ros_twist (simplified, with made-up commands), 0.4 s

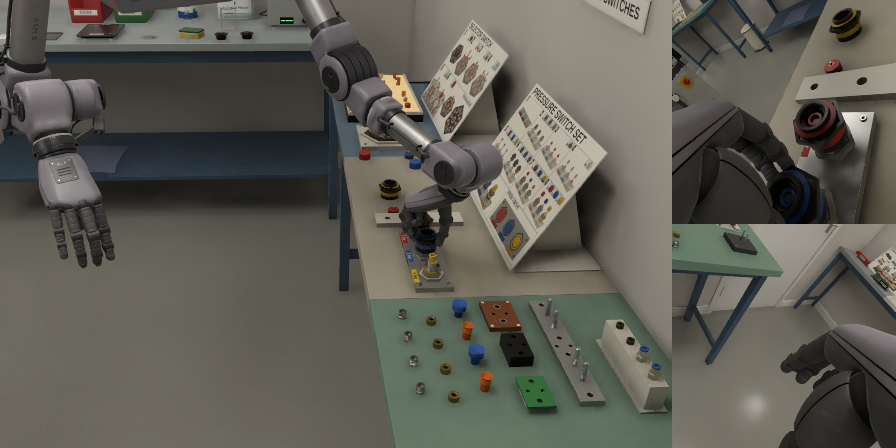R 350 -300 214, 0 0 -100, 100 0 0, 96, tips 15 -12 123, 26 105 124, 5 106 125, -16 106 122, -40 102 103. L 434 340 61, 0 0 -100, 96 27 0, 45, tips 15 -16 124, 23 -76 125, 5 -76 125, -12 -43 56, -28 -40 51. Base. Camera 1361 -521 781, -72 49 -49, 56 83 1

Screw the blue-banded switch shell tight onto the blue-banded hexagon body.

right_twist: {linear: {x: 0.000, y: 0.000, z: 0.000}, angular: {x: 0.00, y: 0.00, z: 0.00}}
right_gripper: {position: 0.096}
right_thumb: {thumb_x: 0.000, thumb_y: 0.000, thumb_z: 0.000}
right_index: {index_x: 0.000, index_y: 0.000, index_z: 0.000}
right_middle: {middle_x: 0.000, middle_y: 0.000, middle_z: 0.000}
right_ring: {ring_x: 0.000, ring_y: 0.000, ring_z: 0.000}
right_little: {little_x: 0.000, little_y: 0.000, little_z: 0.000}
left_twist: {linear: {x: 0.000, y: -0.001, z: -0.002}, angular: {x: -0.01, y: 0.00, z: -0.01}}
left_gripper: {position: 0.045}
left_thumb: {thumb_x: -0.005, thumb_y: 0.068, thumb_z: 0.015}
left_index: {index_x: 0.002, index_y: -0.040, index_z: 0.007}
left_middle: {middle_x: 0.000, middle_y: -0.037, middle_z: 0.010}
left_ring: {ring_x: 0.000, ring_y: 0.000, ring_z: 0.000}
left_little: {little_x: 0.000, little_y: 0.000, little_z: 0.000}
cmd_vel: {linear: {x: 0.000, y: 0.000}, angular: {z: 0.000}}
